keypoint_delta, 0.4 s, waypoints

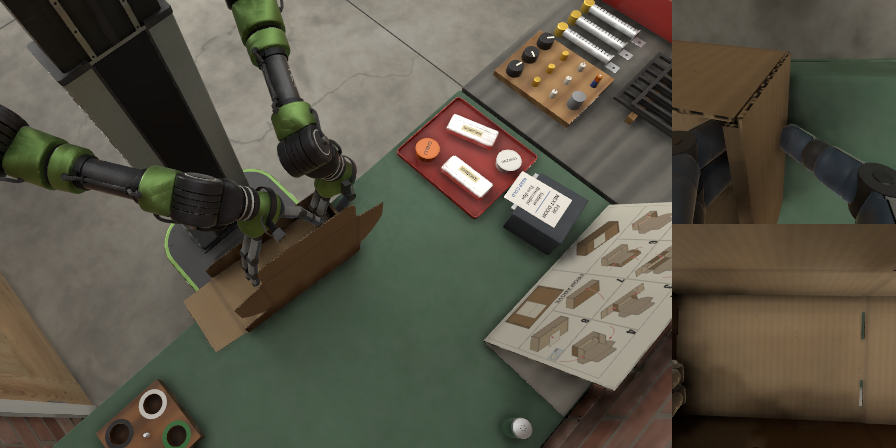R -133 888 315, 28 92 -27, -73 2 -69, 126, tips 0 -85 140, 12 84 141, -12 84 141. L -42 966 423, -7 96 -26, 81 21 54, 1, tips 0 5 142, 12 -13 144, -12 -13 145. Base. Camera 989, -4 92 38, 100 4 0

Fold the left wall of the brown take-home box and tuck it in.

R565511511502499473479495500t500500500i500500500m500500500 L501500500496500498503502503t500482490i500513495m500515494 B500500500
